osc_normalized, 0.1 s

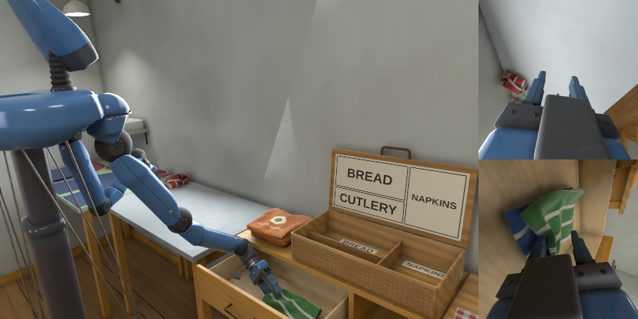R 485 -508 686, -6 -82 -57, 0 -57 82, 50. L 508 357 931, 39 15 -91, -92 3 -39, 49. Base. Camera -356 -1269 1547, 66 71 -27, 72 -69 -7

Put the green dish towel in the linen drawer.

[-0.037, -0.003, 0.002, 0.003, 0.029, -0.037, -0.06, 0.000, 0.000, 0.000, 0.000, 0.000, 0.000, -0.04, 0.000, 0.000, 0.000]
